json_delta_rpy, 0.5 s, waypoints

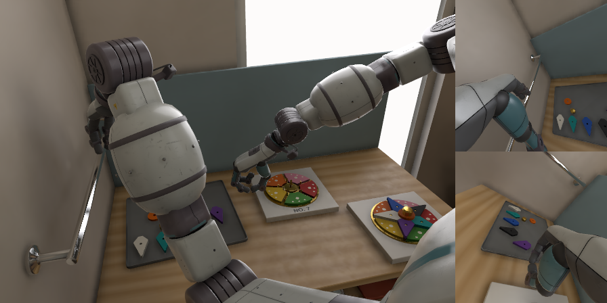R 650 -283 79, 3 2 -100, 79 61 3, 0, tips 24 44 134, 28 66 136, 9 54 93. L 724 71 360, 0 0 -100, -100 0 0, 119, tips 21 14 152, 30 -130 154, 6 -130 154. Base. Camera 104 377 723, 60 -63 -50, -74 -67 -5

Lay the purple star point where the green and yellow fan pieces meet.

{"right": {"position": {"x": 15.6, "y": 21.1, "z": -4.9}, "rotation": {"roll": 0.1, "pitch": -0.1, "yaw": 6.1}, "grip": 0.07, "thumb": {"thumb_x": 0.0, "thumb_y": -7.7, "thumb_z": 0.3}, "index": {"index_x": -2.5, "index_y": 13.5, "index_z": 0.0}, "middle": {"middle_x": 0.0, "middle_y": 0.0, "middle_z": 0.2}}, "left": {"position": {"x": -1.2, "y": -1.0, "z": 1.0}, "rotation": {"roll": 0.0, "pitch": -0.1, "yaw": 0.0}, "thumb": {"thumb_x": -0.1, "thumb_y": -0.1, "thumb_z": 0.0}, "index": {"index_x": 0.0, "index_y": 0.1, "index_z": 0.0}, "middle": {"middle_x": 0.0, "middle_y": 0.1, "middle_z": 0.0}}, "base": {"forward": -0.2, "left": 0.0, "turn_left": 0.0}}
